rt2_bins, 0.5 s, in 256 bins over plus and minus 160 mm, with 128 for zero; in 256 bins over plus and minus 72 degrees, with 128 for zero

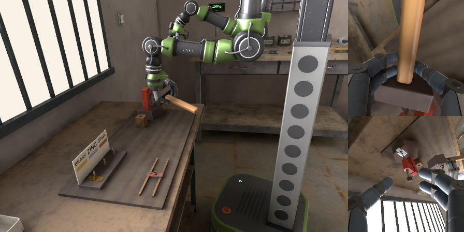R 518 29 1097, 4 57 -82, -94 29 16, 40, tips 0 -29 146, 12 28 147, -12 28 146. L 377 281 944, -20 -50 -84, 33 78 -54, 20, tips 0 19 144, 12 -18 146, -12 -18 146. Base. Camera -143 1094 1300, 48 -77 -42, -86 -51 -6

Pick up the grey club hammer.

0 122 107 137 132 121 132 174 128 128 128 128 128 128 128 128 128 157 113 160 112 133 159 244 128 128 128 128 128 128 128 128 128 128 128 128
